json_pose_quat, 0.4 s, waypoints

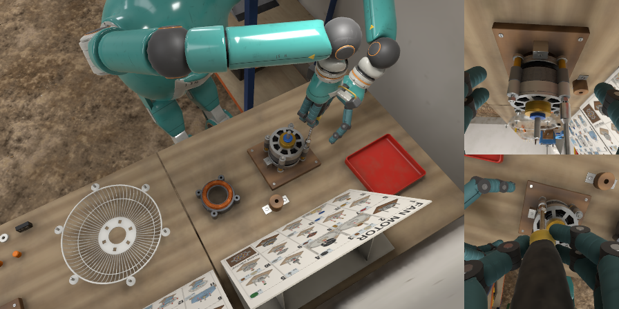R 551 38 253, 0 1 -100, 5 -100 -1, 15, tips 0 -17 145, 12 15 145, -12 16 146. L 534 111 125, -12 -56 -82, 97 -23 1, 105, tips 0 61 146, 12 -60 147, -12 -61 147. Base. Camera 777 -405 930, -37 29 -88, 66 75 -3
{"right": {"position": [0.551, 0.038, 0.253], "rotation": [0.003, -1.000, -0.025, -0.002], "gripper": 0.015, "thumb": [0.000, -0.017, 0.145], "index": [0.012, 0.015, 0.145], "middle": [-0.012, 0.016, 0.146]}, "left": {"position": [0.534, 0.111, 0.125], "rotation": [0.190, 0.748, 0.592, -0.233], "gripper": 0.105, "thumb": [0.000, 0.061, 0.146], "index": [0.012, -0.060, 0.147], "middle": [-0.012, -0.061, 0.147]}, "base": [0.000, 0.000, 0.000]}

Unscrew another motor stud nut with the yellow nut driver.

{"right": {"position": [0.551, 0.038, 0.246], "rotation": [0.004, -0.999, -0.033, -0.001], "gripper": 0.001, "thumb": [0.000, 0.005, 0.135], "index": [0.012, -0.003, 0.137], "middle": [-0.012, -0.003, 0.138]}, "left": {"position": [0.533, 0.112, 0.125], "rotation": [0.191, 0.747, 0.593, -0.233], "thumb": [0.000, 0.063, 0.146], "index": [0.012, -0.061, 0.146], "middle": [-0.012, -0.061, 0.146]}, "base": [-0.001, 0.000, 0.000]}
